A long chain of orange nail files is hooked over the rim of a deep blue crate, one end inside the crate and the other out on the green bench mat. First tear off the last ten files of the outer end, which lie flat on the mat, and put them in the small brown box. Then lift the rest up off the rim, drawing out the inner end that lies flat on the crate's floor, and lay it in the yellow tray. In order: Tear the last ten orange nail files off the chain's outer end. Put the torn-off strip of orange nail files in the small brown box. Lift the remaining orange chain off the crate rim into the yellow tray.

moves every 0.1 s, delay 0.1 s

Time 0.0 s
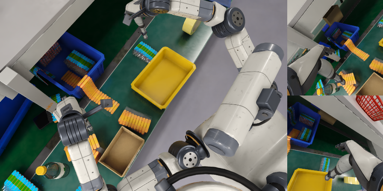C570 R489653376500600500438500578096t515488623i521606624m504606625r487607622l472604602e567633364 L443663292500600500563500422096t515512623i521394624m504394625r487393622l472396602e472660225

hold
R500503500 L500503500
R500510500e500509500 L500510500e500509500
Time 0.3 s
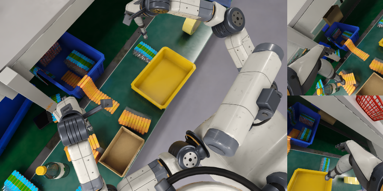C570 R489653376500600500438500578096t515488623i521606624m504606625r487607622l472604602e567633364 L443663292500600500563500422096t515512623i521394624m504394625r487393622l472396602e472660225

R500518500e500518500 L500518500e500518500
R500524500e500523501 L500523500e500523499
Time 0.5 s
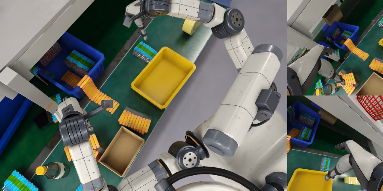C570 R489656376500600500438500578096t515488623i521606624m504606625r487607622l472604602e567634364 L443666292500600500563500422096t515512623i521394624m504394625r487393622l472396602e472661225

R500525500e501523502 L500525500e501522498
R500523500e500522501 L500524500e501522499
